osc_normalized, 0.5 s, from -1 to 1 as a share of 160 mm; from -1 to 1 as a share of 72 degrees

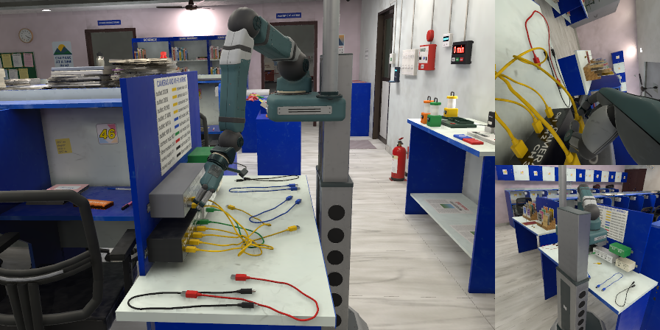R 340 498 146, 53 13 -84, -8 99 10, 0, tips 22 38 104, 20 61 108, 6 45 63. Base. Camera 78 1576 546, 10 -97 -24, -100 -10 -3

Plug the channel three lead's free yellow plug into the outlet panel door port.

[-0.006, -0.002, 0.000, 0.000, 0.000, 0.000, 1.00, -0.014, 0.000, -0.005, -0.001, 0.008, 0.015, 0.000, 0.000, 0.000, 0.000, 0.000, 0.000]
